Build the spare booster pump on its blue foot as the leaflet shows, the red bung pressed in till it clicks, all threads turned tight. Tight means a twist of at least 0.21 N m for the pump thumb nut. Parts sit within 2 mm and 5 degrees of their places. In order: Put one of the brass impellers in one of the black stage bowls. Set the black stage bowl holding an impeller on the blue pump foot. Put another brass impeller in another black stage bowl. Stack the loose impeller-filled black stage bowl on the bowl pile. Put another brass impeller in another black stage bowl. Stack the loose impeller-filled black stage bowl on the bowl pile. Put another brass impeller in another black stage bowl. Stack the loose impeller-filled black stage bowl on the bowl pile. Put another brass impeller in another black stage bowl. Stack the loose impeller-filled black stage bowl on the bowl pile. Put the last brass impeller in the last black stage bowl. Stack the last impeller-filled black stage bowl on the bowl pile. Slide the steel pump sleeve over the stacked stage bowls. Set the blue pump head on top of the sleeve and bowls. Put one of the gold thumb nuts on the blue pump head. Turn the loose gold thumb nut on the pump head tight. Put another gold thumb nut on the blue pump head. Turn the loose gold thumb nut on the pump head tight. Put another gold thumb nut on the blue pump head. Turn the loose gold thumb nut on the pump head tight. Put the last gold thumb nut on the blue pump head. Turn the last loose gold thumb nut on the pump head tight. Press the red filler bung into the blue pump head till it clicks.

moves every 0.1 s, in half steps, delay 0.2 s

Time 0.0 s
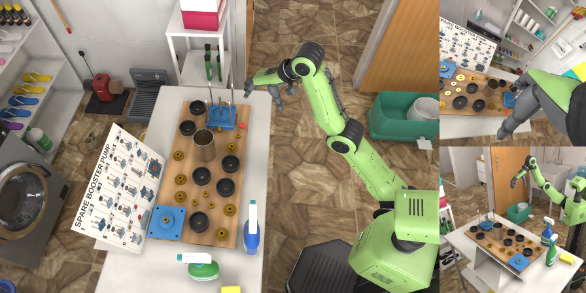C557 R521685411500600500415500553096t515488623i521606624m504606625r487607622e580696382

hold
B500500497
B500500488
B500500476
B500500464
R504500503 B500500454
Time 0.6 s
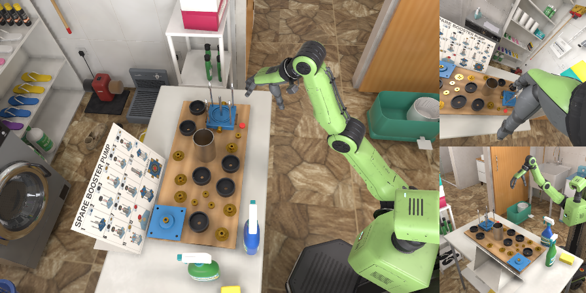C557 R523685413500600500416500555096t515488623i521606624m504606625r487607622e581696383

B500500444
B500500436
R503498501 B500500430
R503498501 B500500425
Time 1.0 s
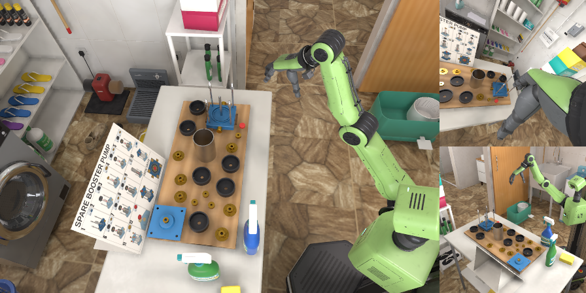C557 R540685428500600500425500566096t515488623i521606624m504606625r487607622e591696388

B500500422
B500500421
B500500422
B500500424
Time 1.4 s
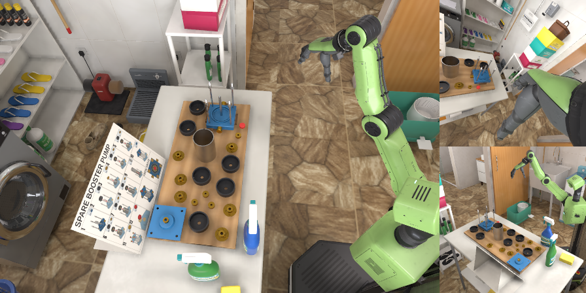C557 R574685446500600500444500583096t515488623i521606624m504606625r487607622e616696395

B500500428
B500500434
B500500442
R497500499 B500500451
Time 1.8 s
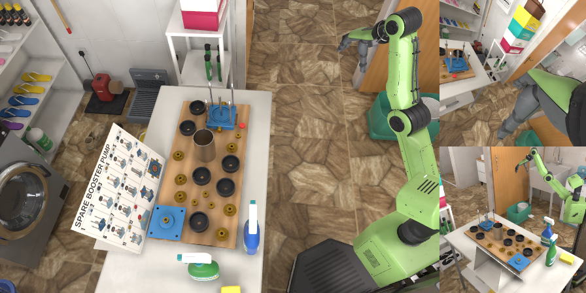C557 R602685454500600500461500592096t515488623i521606624m504606625r487607622e631696396

B500500462
B500500472
R496500500 B500500484
B502500494
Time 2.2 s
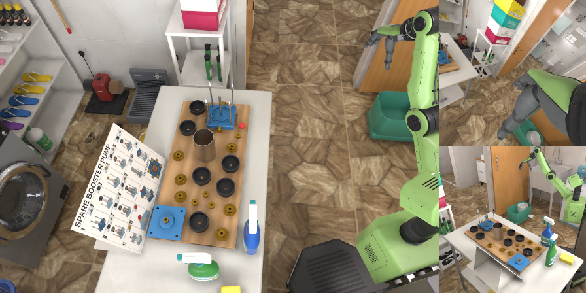C557 R622685456500600500474500597096t515488623i521606624m504606625r487607622e644696395

R496500500 B509500500
B519500501
B531500501
B542500500
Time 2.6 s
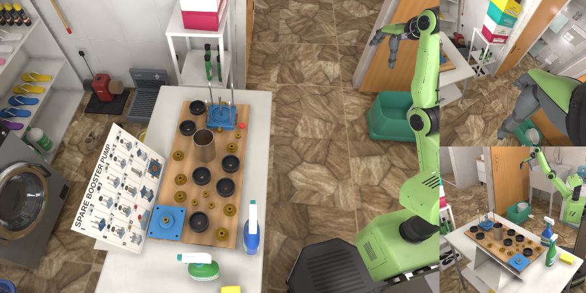C557 R624685458500600500476500597096t515488623i521606624m504606625r487607622e646696396

B551500500
B558500500
B563500500
B566500500
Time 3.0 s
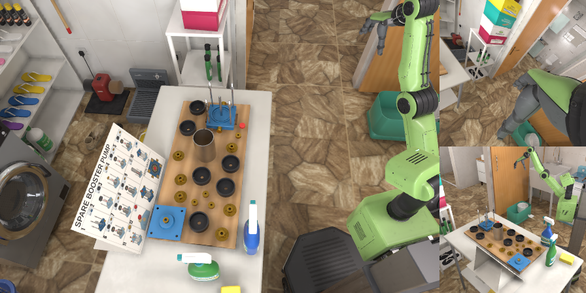C557 R619685477500600500476500597096t515488623i521606624m504606625r487607622e642696412

B567500500
B565500499
B562500499
B556500500
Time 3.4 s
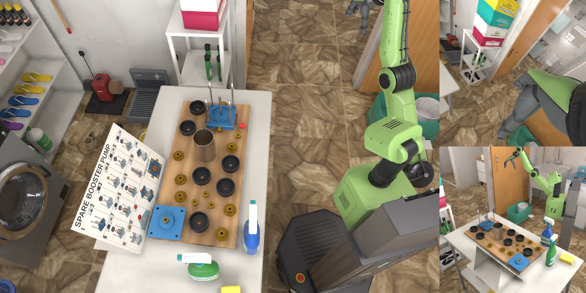C557 R613685505500600500476500597096t515488623i521606624m504606625r487607622e635696439

B549500500
B539500500
B529500499
B517500500
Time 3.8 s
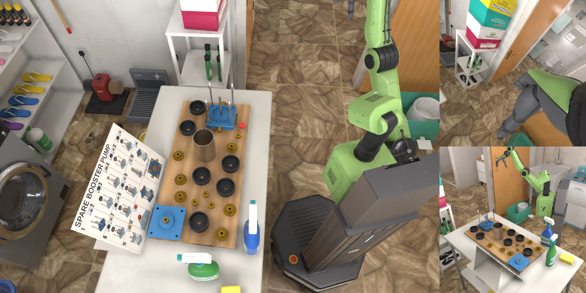C557 R607686528500600500476500597096t515488623i521606624m504606625r487607622e630696463

hold
B500500505
B499500511
B499500520
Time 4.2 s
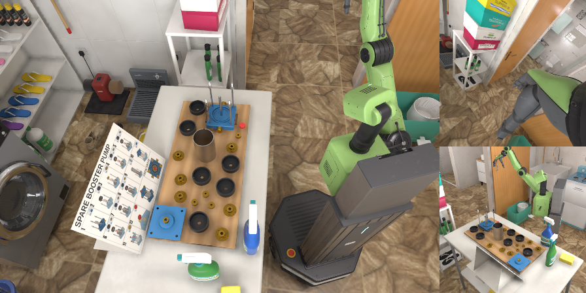C557 R606685533500600500476500597096t515488623i521606624m504606625r487607622e628696471

B500500527
B500500534
R497498499 B500500540
B500500547
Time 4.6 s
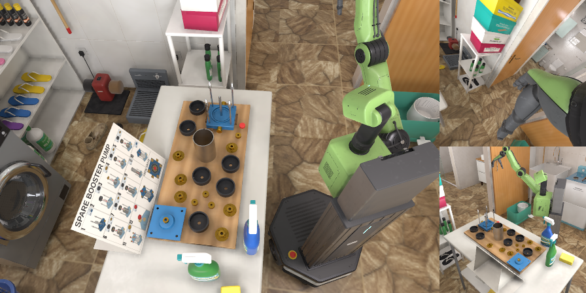C557 R596685533500600500470500595096t515488623i521606624m504606625r487607622e623696472

B500500553
R497500499 B500500559
B500500563
B500500568
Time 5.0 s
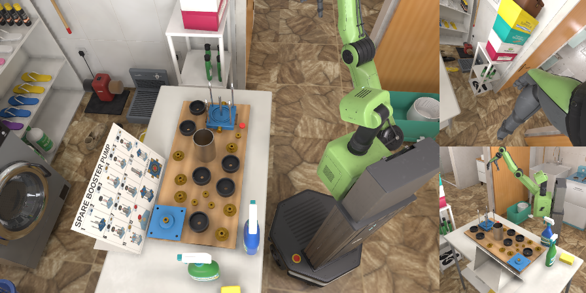C557 R575685529500600500457500590096t515488623i521606624m504606625r487607622e611695472

B500500572
B500500577
R497500499 B500500579
B500500582
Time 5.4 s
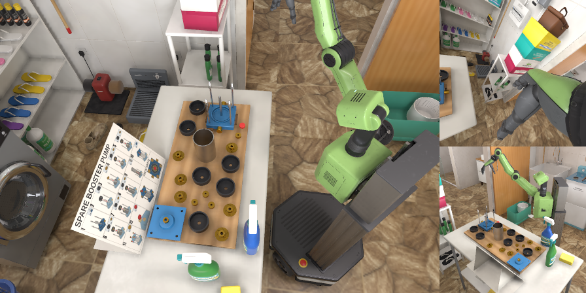C557 R545685518500600500439500579096t515488623i521606624m504606625r487607622e593695471

B500500583
B500500585
B500500585
B500500585
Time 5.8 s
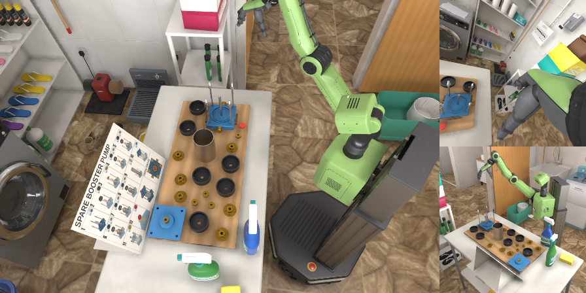C557 R514685499500600500421500562096t515488623i521606624m504606625r487607622e573695464

B500500585
B500500583
B500500581
B500500578
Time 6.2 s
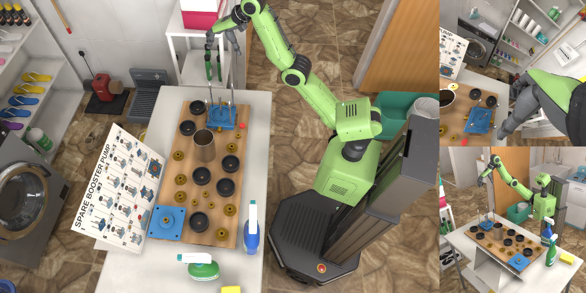C557 R488685471500600500408500540096t515488623i521606624m504606625r487607622e554695452

B500500575
B500500571
B500500567
B500500562
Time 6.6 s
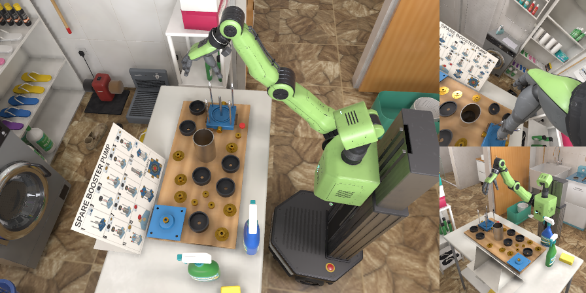C557 R471685440500600500402500518096t515488623i521606624m504606625r487607622e539695437

R501500502 B500500556
B500500550
R501500502 B500500544
R501500502 B500500538
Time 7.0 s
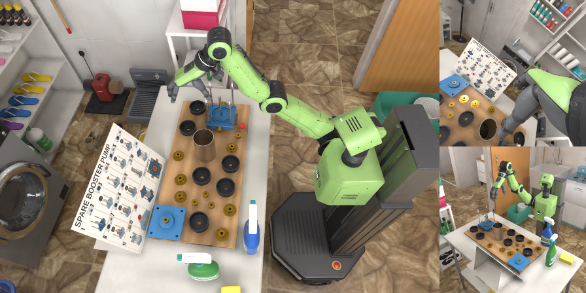C557 R462685412500600500400500498096t515488623i521606624m504606625r487607622e529695420

B500500531
R501500502 B500500523
B500500516
R502500504 B500500509
